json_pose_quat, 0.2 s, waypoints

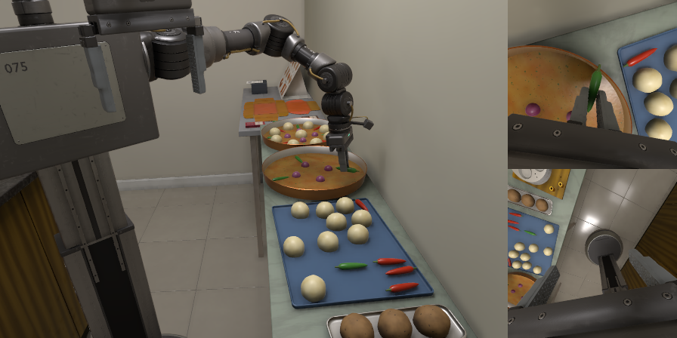R 480 64 487, 0 0 -100, 0 -100 0, 110. L 254 717 90, 14 7 -99, 44 -90 0, 14. Base. Camera 909 -89 578, -74 51 -43, 59 80 -6
{"right": {"position": [0.480, 0.064, 0.487], "rotation": [0.001, 1.000, 0.000, 0.000], "gripper": 0.110}, "left": {"position": [0.254, 0.717, 0.090], "rotation": [0.018, -0.972, -0.223, -0.076], "gripper": 0.014}, "base": [0.000, 0.000, 0.000]}

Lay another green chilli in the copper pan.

{"right": {"position": [0.481, 0.064, 0.487]}, "left": {"position": [0.206, 0.769, 0.087], "rotation": [0.034, -0.897, -0.436, -0.070], "gripper": 0.013}}
